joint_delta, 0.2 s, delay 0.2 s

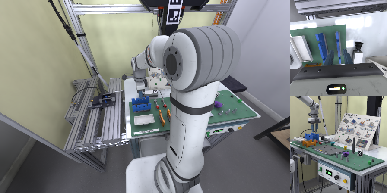R joints -12 10 111 0 59 -78, 491 89 103, 0 0 -100, 100 0 0, 30. Torso joints 387. Camera 5 137 562, 71 -12 -69, -16 -99 0

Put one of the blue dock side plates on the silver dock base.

R500504506500490498500
